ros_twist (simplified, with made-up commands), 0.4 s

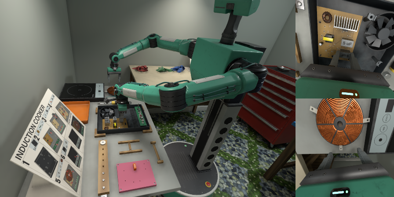R 635 -517 69, 0 0 -100, 99 17 0, 80. L 622 -20 41, 0 0 -100, 1 -100 0, 33. Base. Camera 724 764 661, -27 -82 -50, -96 25 12

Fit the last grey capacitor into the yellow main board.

right_twist: {linear: {x: 0.000, y: 0.000, z: 0.000}, angular: {x: 0.00, y: 0.00, z: 0.00}}
right_gripper: {position: 0.080}
left_twist: {linear: {x: 0.000, y: -0.001, z: -0.002}, angular: {x: 0.00, y: 0.00, z: 0.00}}
left_gripper: {position: 0.044}
cmd_vel: {linear: {x: 0.000, y: 0.000}, angular: {z: 0.000}}
